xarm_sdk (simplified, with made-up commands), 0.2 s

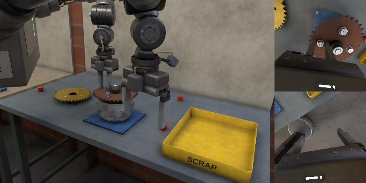R 416 -309 206, 0 0 -100, 50 -87 0, 110. L 384 107 142, 0 0 -100, 69 -72 0, 31. Base. Camera 246 -795 471, 28 89 -36, 96 -29 3
right.set_servo_cartesian([416.4, -309.1, 206.4, -179.9, 0.0, 30.0])
right.set_gripper_position(850)
left.set_servo_cartesian([383.7, 106.6, 141.5, 180.0, 0.1, 43.8])
left.set_gripper_position(239)
base.move(0.0, 0.0, 0.0)

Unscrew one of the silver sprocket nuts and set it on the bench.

right.set_servo_cartesian([416.3, -309.3, 206.4, -179.9, 0.0, 30.0])
left.set_servo_cartesian([383.8, 106.5, 141.7, 180.0, 0.1, 43.8])
left.set_gripper_position(0)
base.move(0.2, 0.0, 0.0)
